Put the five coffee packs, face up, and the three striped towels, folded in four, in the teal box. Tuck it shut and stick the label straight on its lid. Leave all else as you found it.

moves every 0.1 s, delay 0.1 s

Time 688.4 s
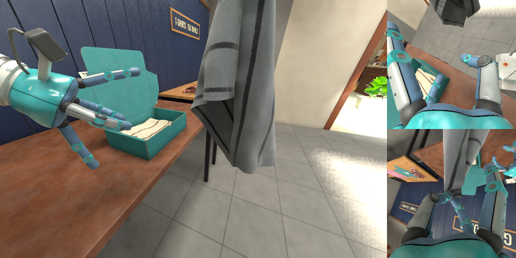C528 R520462308467571563407465491000t500493623i575500622m500506622r424500622e605445282 L466528306571557540556489418050t500531623i596500608m500469623r404500608e363476255 E500528

B500507558
B500509562
L499499500500499500500 B500510567
B501512572
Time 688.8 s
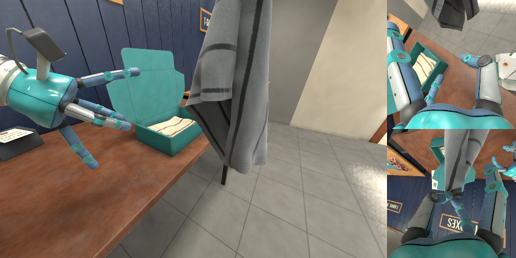C528 R520462308467571563407465490000t500494623i575500622m500506622r424500622e605445283 L466528306571557541556489418050t500531623i596500608m500469623r404500608e362477254 E500528

B502515575
R499499500 B502517576
R499499500 B502519576
B502522574
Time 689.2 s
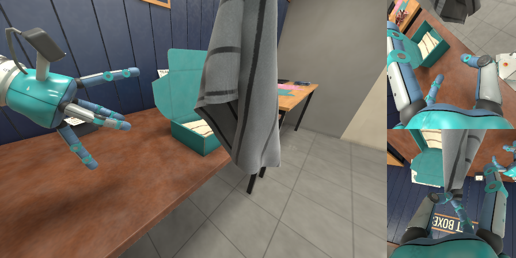C528 R519462308467571563407465490000t500494622i575500622m500506622r424500622e604445284 L466528306571557541557489418050t500531623i596500608m500469623r404500608e362477254 E500528

B502524572
B502527571
B501529571
L499499500 B501532565
